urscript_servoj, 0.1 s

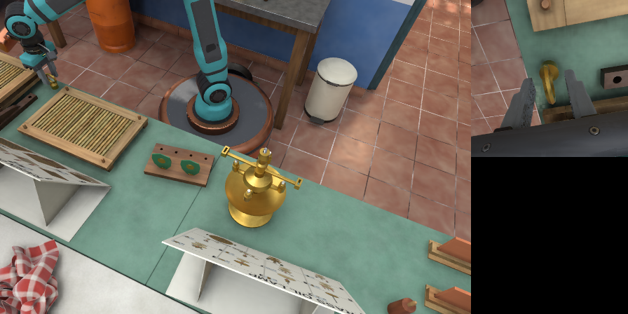R joints 52 5 110 0 65 39, 444 -487 49, 0 0 -100, 100 -1 0, 36. Camera 1095 395 890, -56 -14 -81, -34 94 8
servoj([0.9053, 0.0943, 1.9166, 0.0022, 1.1262, 0.6736])
rq_move(171)

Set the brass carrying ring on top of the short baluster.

servoj([0.9051, 0.1011, 1.9289, 0.0020, 1.1073, 0.6739])
